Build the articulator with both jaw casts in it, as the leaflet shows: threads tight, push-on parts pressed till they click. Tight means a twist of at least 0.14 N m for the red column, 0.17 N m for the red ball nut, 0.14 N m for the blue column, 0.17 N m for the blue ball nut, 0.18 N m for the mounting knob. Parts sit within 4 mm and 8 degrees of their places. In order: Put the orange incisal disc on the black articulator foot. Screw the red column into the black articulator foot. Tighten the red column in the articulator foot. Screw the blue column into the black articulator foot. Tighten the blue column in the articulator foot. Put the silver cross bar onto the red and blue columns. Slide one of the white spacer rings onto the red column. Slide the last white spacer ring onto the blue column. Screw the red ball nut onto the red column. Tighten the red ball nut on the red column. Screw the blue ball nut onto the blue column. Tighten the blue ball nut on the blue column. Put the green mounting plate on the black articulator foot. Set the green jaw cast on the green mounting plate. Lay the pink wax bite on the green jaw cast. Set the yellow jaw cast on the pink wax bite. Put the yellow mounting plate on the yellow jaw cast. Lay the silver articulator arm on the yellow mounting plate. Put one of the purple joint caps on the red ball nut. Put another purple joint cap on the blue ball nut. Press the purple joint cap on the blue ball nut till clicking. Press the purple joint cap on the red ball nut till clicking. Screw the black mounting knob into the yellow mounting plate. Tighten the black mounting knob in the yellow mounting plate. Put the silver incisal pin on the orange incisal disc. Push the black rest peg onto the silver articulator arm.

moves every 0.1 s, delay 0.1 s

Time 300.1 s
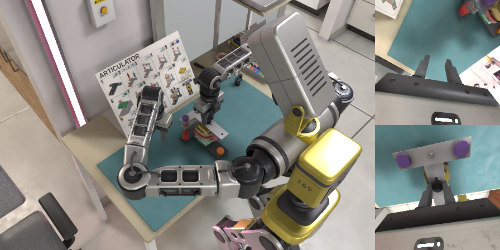C549 R515743467500600500590500544025e573683510 L469740444500600500594500466040e462695372

R500501500500556500500
R500501500500556500500
R500501500500556500500
R500501500501552500500
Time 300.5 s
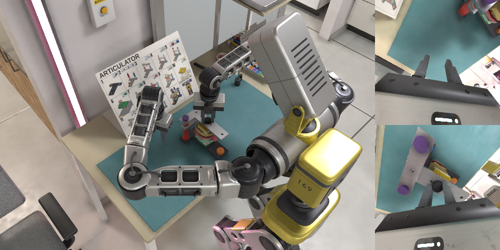C549 R515743467500600500596500473025e573679509 L469740444500600500594500466040e462695373

R500501500500533500500
R500501500500512500500
hold
hold
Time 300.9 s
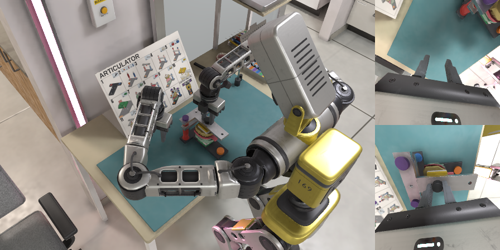C549 R515743467500600500578500437025e573678509 L469740444500600500594500466040e462695372

R500500500500499500510
hold
R500500500500496500500
R500500500500476500500
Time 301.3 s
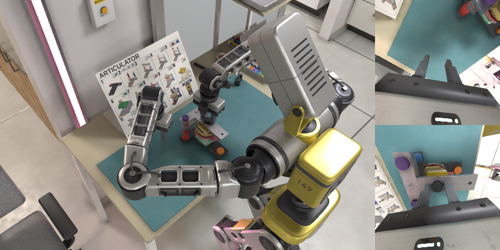C549 R515743467500600500578500438035e573678509 L469740444500600500594500466040e462695372

R500500500500455500500
R500500500500445500500
R500500500500443500500
R500500500500443500500
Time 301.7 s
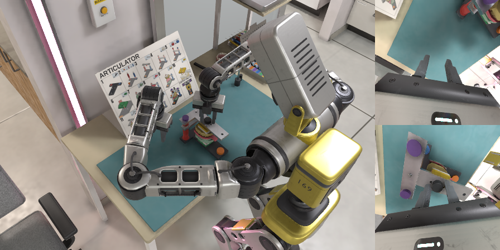C549 R515743467500600500600500499035e573681510 L469740444500600500594500466040e462695372

R500500500500444500500
R500500500500444500500
R500500500500443500500
R500500500500443500500
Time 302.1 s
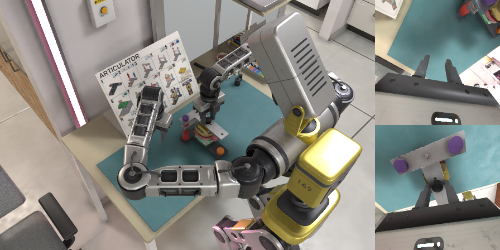C549 R515743467500600500566500575035e573684510 L469740444500600500594500466040e462695372

R500501500500443500500
R499500500500443500500
R500500500500443500500
R500500500500443500500
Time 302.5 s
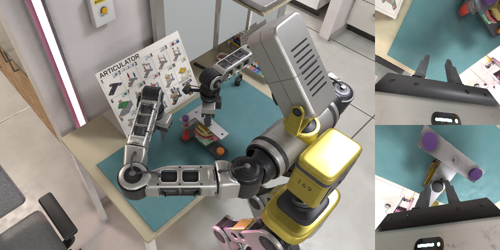C549 R515743467500600500476500597035e573686511 L469740444500600500594500466040e462695372

R500500500500443500500
R500500500500444500500
R500500500500444499500
R500500500500443499500
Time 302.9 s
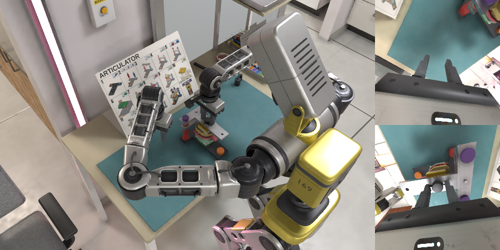C549 R515743467500600500416500555035e573688511 L469740444500600500594500466040e462695372

R500500500500443500500
R500500500499443500500
R500500500500443500500e500500500
R500500500500443500500
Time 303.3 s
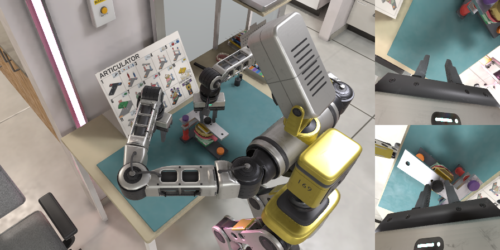C549 R515743467500600500404500473035e573689511 L469740444500600500594500466040e462695372

R500500500500443500500
R500500500500444500500
R500500500500447500465
R500500500500467499500
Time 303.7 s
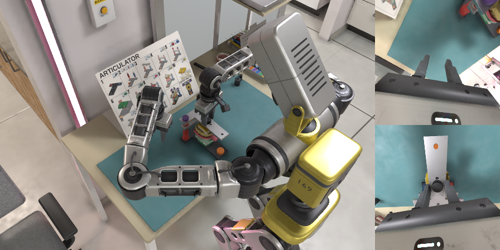C549 R515743467500600500457500410033e573690511 L469740444500600500594500466040e462695372

R500500500500488499500
R500501500500498500500
R500501500500504500500
R500500500500524500500
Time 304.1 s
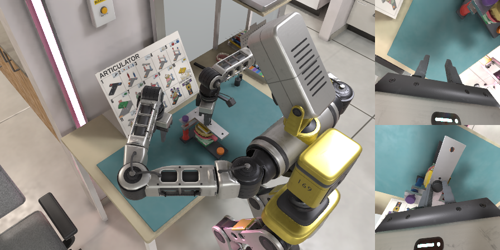C549 R515743467500600500474500404025e573691511 L469740444500600500594500466040e462695372

R500500500500545500500
R500500500500554500500
R500500500500555500500
R500500500500555500500
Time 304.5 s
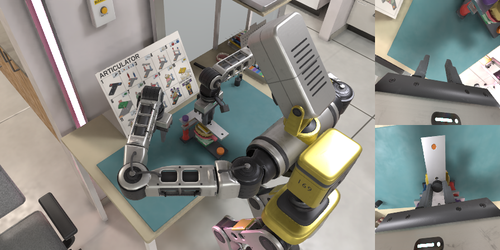C549 R515743467500600500421500438025e573690511 L469740444500600500594500466040e462695372

R500500500500556500500
R500500500500556500500e499495499
R500500500500556500500
R500500500500556500500
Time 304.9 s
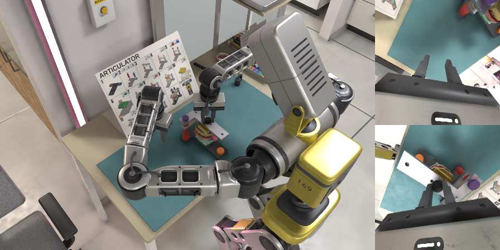C549 R515743467500600500401500517025e573688511 L469740444500600500594500466040e462694372

R500500500500556500500
R500500500500555500500
R500500500500555500500e500494499
R500500500500556500500
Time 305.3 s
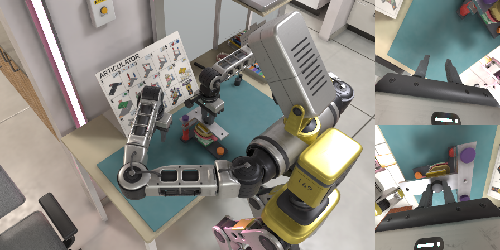C549 R515743467500600500446500584025e573687511 L469741444500600500594500466040e462695372

R500500500500557500500
R500500500500557500500
R500500500500557500500
R500500500500557500500
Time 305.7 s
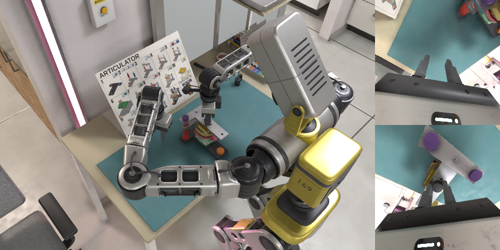C549 R515743467500600500537500593026e573685511 L469740444500600500594500466040e462695372

R500500500500557500500
R500500500501557500500
R500500500500554500500
R500500500500542500500
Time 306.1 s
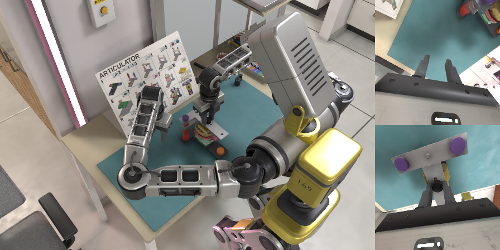C549 R515743467500600500589500545026e573683510 L469740444500600500594500466040e462695372

R500500500500529500500e500495499
R500500500500519500500
R500500500500514500500
R500500500500508500500
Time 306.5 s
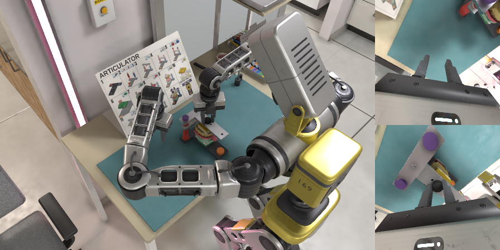C549 R515743467500600500600500507026e573681510 L469740444500600500594500466040e462695372

hold
hold
R500500500500507500500
R500500500500514500500
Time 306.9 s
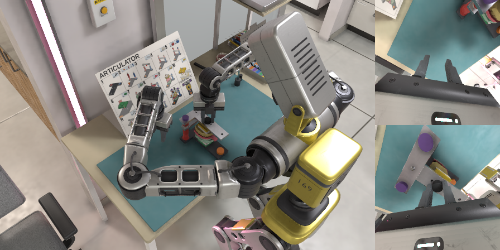C549 R515743467500600500600500499025e573681510 L469740444500600500594500466040e462695372

R500500500500515500500
R500500500500512500500
R500500500500507500500
hold
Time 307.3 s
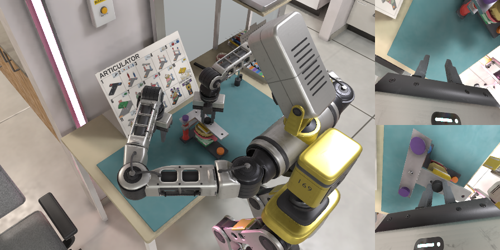C549 R515743467500600500598500483025e573681510 L469740444500600500594500466040e462695372

hold
R500500500500507500500
R500500500500514500500
R500500500500515500500
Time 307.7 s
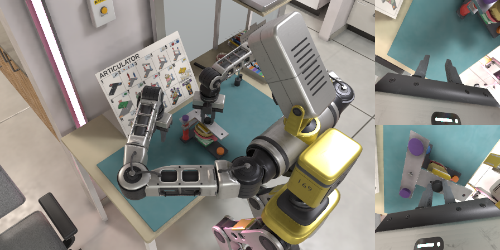C549 R515743467500600500597500476025e573681510 L469740444500600500594500466040e462695372

R500500500500513500500
R500500500500508500500
hold
hold
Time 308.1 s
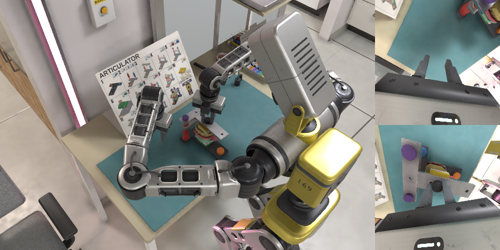C549 R515743467500600500593500462025e573680510 L469740444500600500594500466040e462695372

R500500500500508500500
R500500500500514500500
R500500500500515500500
R500500500500512500500
